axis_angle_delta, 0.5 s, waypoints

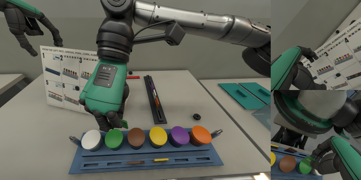R 272 33 205, 1 -1 -100, -95 30 -1, 0, tips 15 39 124, 23 54 125, 5 53 126, -10 42 56, -22 42 51. L 478 270 308, 0 1 -100, -96 27 0, 70, tips 14 -4 124, 23 -89 125, 6 -89 125, -10 -40 66, -21 -39 60. Base. Head -2 34. Camera 160 -3 412, 72 -3 -69, -4 -100 1

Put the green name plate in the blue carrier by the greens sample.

right position: -6.4 2.9 -8.1; rotation: 0.01 0.02 1.00 16.8; thumb: 0.2 1.7 -0.7; index: -0.2 -0.8 -0.3; middle: 0.0 -0.9 -0.4; ring: 0.0 0.0 0.0; little: 0.0 0.0 0.0
left position: 0.0 0.0 0.0; gripper: 7.0; thumb: 0.0 0.1 0.0; index: 0.0 0.0 0.0; middle: 0.0 0.0 0.0; ring: 0.0 0.0 -0.1; little: 0.0 0.0 0.0
base: 0.0 0.0 0.0
head: 0.2 -0.1
